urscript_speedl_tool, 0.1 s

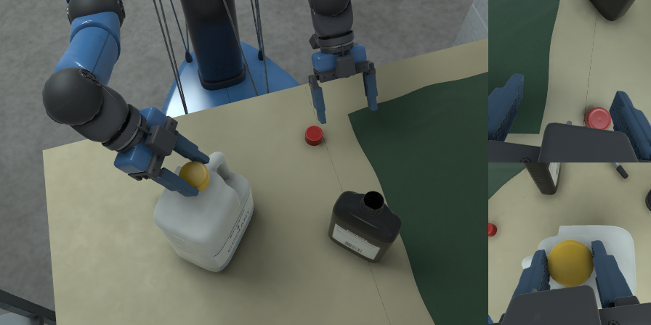R -139 733 331, 59 79 -17, -27 0 -96, 46. L 134 898 536, 16 74 -65, -97 0 -24, 94. Camera 1006, -7 90 43, 100 8 0

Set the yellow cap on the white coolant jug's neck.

speedl(in_tool([-0.002, 0.003, -0.001, -0.83, 0.00, 1.05]), a=5) # right
rq_move(156) # right
speedl(in_tool([0.000, 0.001, 0.000, 0.00, 0.00, 0.00]), a=5) # left
rq_move(0) # left
